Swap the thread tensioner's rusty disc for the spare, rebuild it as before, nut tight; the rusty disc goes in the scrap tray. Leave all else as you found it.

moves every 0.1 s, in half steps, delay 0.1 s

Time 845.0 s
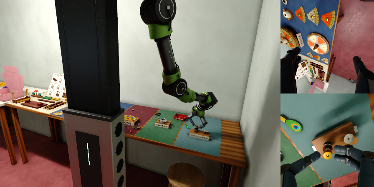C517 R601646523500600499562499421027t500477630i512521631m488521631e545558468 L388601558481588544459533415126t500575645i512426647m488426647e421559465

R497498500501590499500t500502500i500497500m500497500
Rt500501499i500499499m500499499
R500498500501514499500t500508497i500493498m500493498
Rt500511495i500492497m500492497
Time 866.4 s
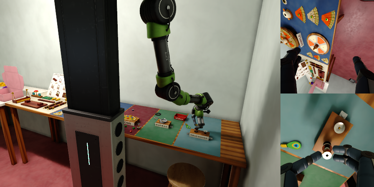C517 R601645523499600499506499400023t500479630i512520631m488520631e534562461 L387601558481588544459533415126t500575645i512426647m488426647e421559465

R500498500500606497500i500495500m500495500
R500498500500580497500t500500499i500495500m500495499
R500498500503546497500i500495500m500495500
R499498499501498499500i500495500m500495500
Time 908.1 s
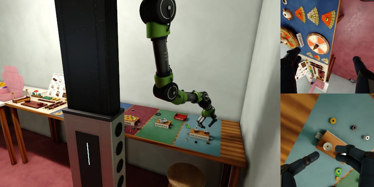C517 R615644516500600500403500475034t500474630i512525630m488525631e533562462 L387602558481588544459533415126t500575645i512426647m488426647e421559465

R499512499
R499526499
R497536497
R499536499
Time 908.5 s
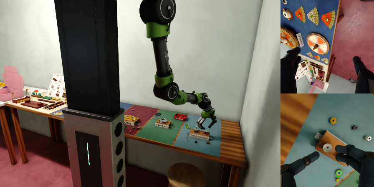C517 R615646516500600500403500475034t500474630i512525630m488525631e533562462 L387602558481588544459533415126t500575645i512426647m488426647e421560465

R499526499
R499516499
hold
R499502499
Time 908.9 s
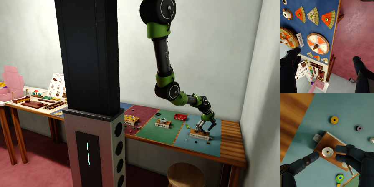C517 R615651516500600500403500475034t500474630i512525630m488525631e535561463 L387602558481588544459533415126t500575645i512426647m488426647e421560465

R499500499
Rt500504500i500496500m500496500
Rt500505500i500495500m500495500
Rt500505500m500495500
Rt500505500i500495500m500495500
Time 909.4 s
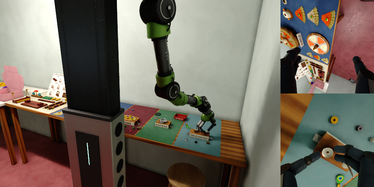C517 R615651516500600500403500475027t500478630i512522630m488522631e535561464 L387602558481588544459533415126t500575645i512426647m488426647e421559465

Rt500505500i500495500m500495500
Rt500505500i500495500m500495500
Rt500505500i500495500m500495500
Rt500505500i500495500m500495500
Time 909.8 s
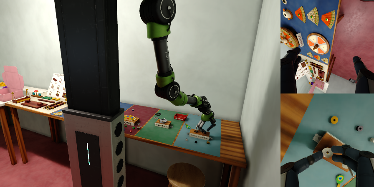C517 R615651516500600500403500475016t500483630i512517630m488516631e535561464 L387602558481588544459533415126t500575645i512426647m488426647e421559465

Rt500505500i500495500m500499500
Rt500505500i500498500m500501500
Rt500506499i500500499
Rt500507499
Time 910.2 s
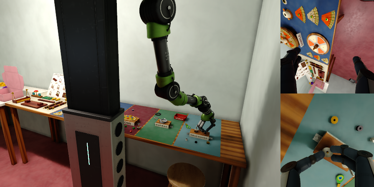C517 R615651516500600500403500475012t500487631i512515631m488516631e535561464 L387602558481588544459533415126t500575645i512426647m488426647e421560465

hold
Rt500507498
Rt500503497m500498499
Rt500505496i500496498m500496498
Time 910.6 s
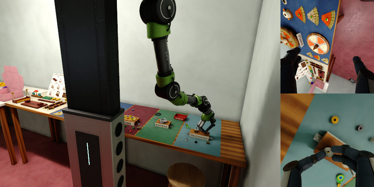C517 R616651516500600500403500475011t500489631i512517631m488517631e535561464 L387602558481588544459533415126t500575645i512426647m488426647e421560465

hold
R496496499
R496486499
R496468499
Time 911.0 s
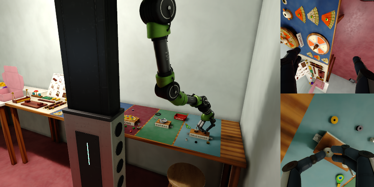C517 R615651516500600500403500475011t500488631i512516631m488517631e535561463 L387602558481588544459533415126t500575645i512426647m488426647e421560465

R490452501
R467440513
R442438527
R428456532
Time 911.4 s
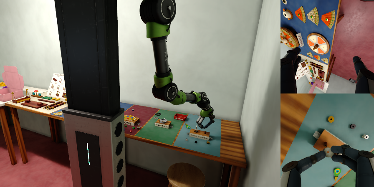C517 R611642518500600500403500475011t500488631i512516631m488517631e530562460 L387601558481588544459533415126t500575645i512426647m488426647e421559465

R432478531
R453504521
R474520511
R491520503
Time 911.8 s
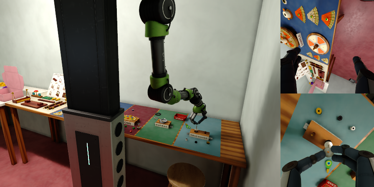C517 R602640523500600500403500475011t500488631i512516631m488517631e526563458 L387602558481588544459533415126t500575645i512426647m488426647e421560465

hold
R499502499
hold
hold
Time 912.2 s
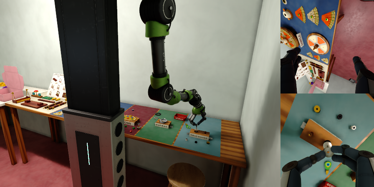C517 R601642523500600500403500475011t500488631i512516631m488517631e526563459 L387602558481588544459533415126t500575645i512426647m488426647e421560465

hold
R501502499
R503504500
R503506500
R501506499
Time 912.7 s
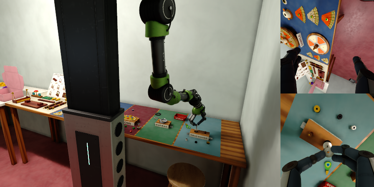C517 R601642523500600500403500475011t500488631i512516631m488517631e526563459 L387602558481588544459533415126t500575645i512426647m488426647e421560465

R500506497
hold
R499502499
hold
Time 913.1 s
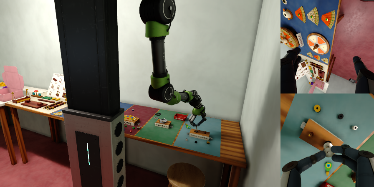C517 R602644523500600500403500475011t500488631i512516631m488517631e527563459 L387602558481588544459533415126t500575645i512426647m488426647e421560465

hold
hold
R499508499
R499518499
R499526499
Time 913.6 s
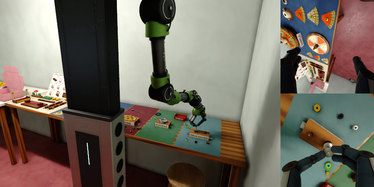C517 R602644523500600500403500475011t500488631i512516631m488517631e527563460 L387602558481588544459533415126t500575645i512426647m488426647e421560465

R499528499
R500522497
R500516497t500505497i500497499
Rt500501497i500499499m500499499
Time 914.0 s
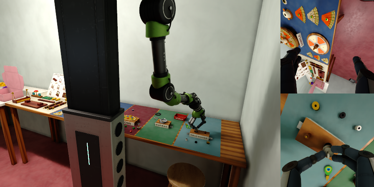C517 R602649523500600500403500475011t500488631i512516631m488517631e528563461 L387602558481588544459533415126t500575645i512426647m488426647e421560465

R499502499t500494499i500503500m500502500
Rt500490499i500505500m500505500
Rt500489500i500506500
Rt500493500i500504500
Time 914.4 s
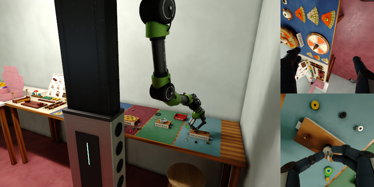C517 R602650523500600500403500475021t500481629i512519631m488519631e529563461 L387602558481588544459533415126t500575645i512426647m488426647e421560465

Rt500497500
hold
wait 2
R499484499t500501500i500499500m500499500
R499466499t500503499i500498499m500497499
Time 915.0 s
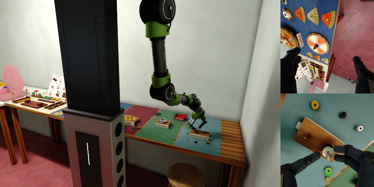C517 R602650523500600500403500475028t500477629i512522631m488522631e528563461 L387602558481588544459533415126t500575645i512426647m488426647e421560465

R497444491t500501500i500499500m500499500
R492434477t500503499i500498499m500498499
R482452445t500502500i500498500m500498500
R472482412i500499500m500499500
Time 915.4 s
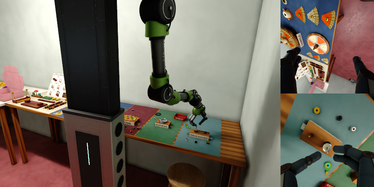C517 R601641521500600500403500475024t500479629i512520630m488520630e526563458 L387602558481588544459533415126t500575645i512426647m488426647e421559465

R467512392t500501501i500499501
R465532394t500501500i500499500m500499500
R474558422t500500501i500499500
R485576453
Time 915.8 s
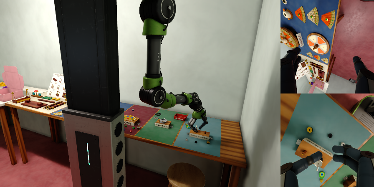C517 R596643504500600500403500475021t500481629i512519630m488519630e515564448 L387601558481588544459533415126t500575645i512426647m488426647e421559465

R493572479
R499554493
R499530499
hold
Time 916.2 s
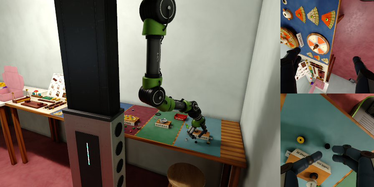C517 R594655500500600500403500475021t500480630i512519630m488518630e514563448 L387602558481588544459533415126t500575645i512426647m488426647e421560465

R499502499
hold
hold
R500510500
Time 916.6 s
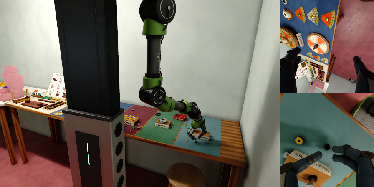C517 R594656500500600500403500475021t500480630i512519630m488518630e515564448 L387602558481588544459533415126t500575645i512426647m488426647e421560465

R500522500
R500530500
R499530499
R500522497
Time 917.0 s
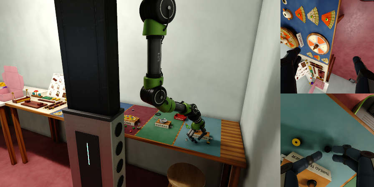C517 R594659500500600500403500475021t500480630i512519630m488518630e516564449 L387602558481588544459533415126t500575645i512426647m488426647e421560465

R500514497
R499506499
R499502499
hold
